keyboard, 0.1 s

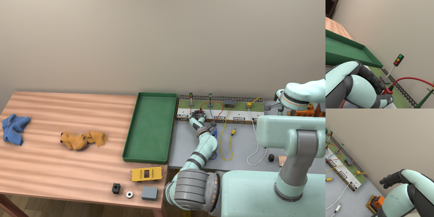R 317 909 719, 0 100 0, 11 0 99, 81, tips 13 -10 103, 18 89 104, 3 90 105. L 51 1189 952, 37 20 91, 93 1 -38, 14, tips 16 -26 104, 14 -52 105, 4 -52 106. Camera 1236, -8 77 64, 99 11 0

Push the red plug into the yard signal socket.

L> a2 r4 s7 z13 index 2 0 0
